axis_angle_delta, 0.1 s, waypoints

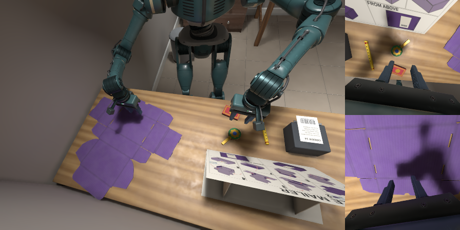R 471 -346 62, 2 9 -100, -27 -96 -10, 45. L 574 118 161, -3 -9 -100, -25 -96 9, 45. Base. Camera 851 -54 726, -46 -13 -88, -4 99 -13

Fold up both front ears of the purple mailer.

right position: 0.0 0.1 0.0
left position: 0.0 0.1 -0.1; rotation: -0.22 -0.88 0.42 0.1
base: -2.3 -4.0 -8.2
